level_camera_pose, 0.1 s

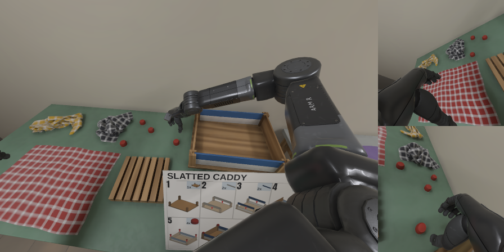R -66 495 488, -1 100 -1, -65 0 76, 52, tips 15 13 125, 21 80 126, 4 81 126, -12 81 122, -28 84 110. L -479 315 146, 0 100 0, 26 0 -97, 96, tips 15 12 123, 21 -106 124, 4 -106 125, -13 -107 122, -28 -104 102. Base. Head -25 45. Camera 628, 0 71 71, 100 0 0
R484624372499600499435500576052t500500500i500500500m500500500r500500500l500500500 L380579287500600500526500403096t500500500i500500500m500500500r500500500l500500500 B500500500 E500500

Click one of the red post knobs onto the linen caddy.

R483624372500600500438500579060t500496500i500504500m500504500r500504500l500503500
